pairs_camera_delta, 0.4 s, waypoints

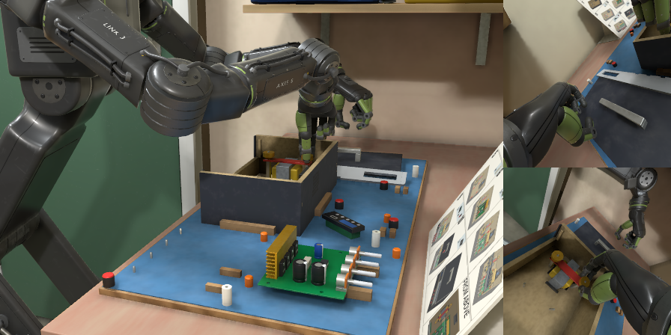R 112 -28 1122, 0 96 29, 14 -29 95, 16, tips 15 31 124, 24 61 126, 6 63 126, -10 40 65, -22 40 59. L 247 -89 1339, 12 98 16, -67 -4 74, 11, tips 18 -28 106, 18 -66 108, 6 -43 74, -10 -40 66, -22 -39 60. Base. Camera 390, -1 -96 -29

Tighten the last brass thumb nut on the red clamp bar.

R: position x=+0 y=+0 z=+0 rotation rx=+0.3 ry=+41.2 rz=+12.3 grip=-16 thumb thumb_x=+0 thumb_y=+8 thumb_z=-2 index index_x=-1 index_y=-4 index_z=-1 middle middle_x=-1 middle_y=-4 middle_z=-1 ring ring_x=+0 ring_y=+0 ring_z=-3 little little_x=+1 little_y=+0 little_z=-3 | L: position x=+0 y=+0 z=+0 grip=+1 thumb thumb_x=+0 thumb_y=+0 thumb_z=+0 index index_x=+0 index_y=+1 index_z=+0 middle middle_x=+0 middle_y=+0 middle_z=+0 ring ring_x=+0 ring_y=+0 ring_z=+0 little little_x=+0 little_y=+0 little_z=+0 | base forward=+0 left=+0 turn_left=+0.0
